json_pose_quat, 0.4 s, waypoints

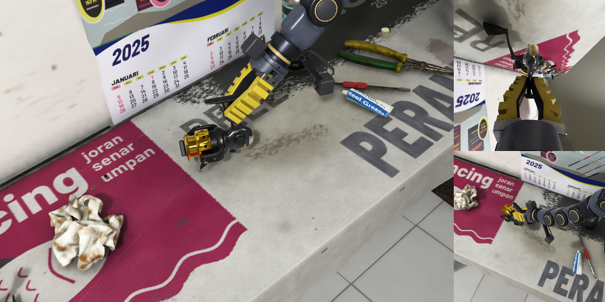R 595 129 108, 75 4 -66, 15 96 23, 2. Camera 785 619 564, -23 -66 -72, -92 39 -6
{"arm": {"position": [0.595, 0.129, 0.108], "rotation": [0.406, 0.117, 0.904, 0.073], "gripper": 0.002}}

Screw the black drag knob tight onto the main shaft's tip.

{"arm": {"position": [0.600, 0.115, 0.106], "rotation": [0.417, 0.181, 0.884, 0.107], "gripper": 0.000}}
